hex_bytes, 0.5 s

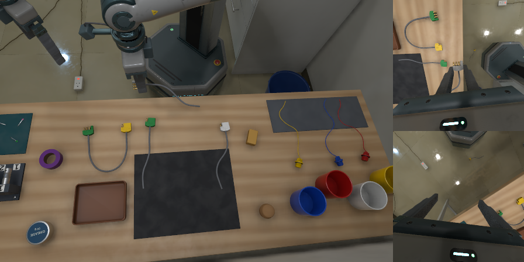R -409 585 486, 0 100 0, 76 0 -65, 128. L -115 584 374, 0 100 0, -20 0 98, 31. Camera 1513, 7 93 37, 100 -8 0

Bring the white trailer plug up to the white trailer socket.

8AB9CE8236B779AA929BF7597108007F37F8377FFF
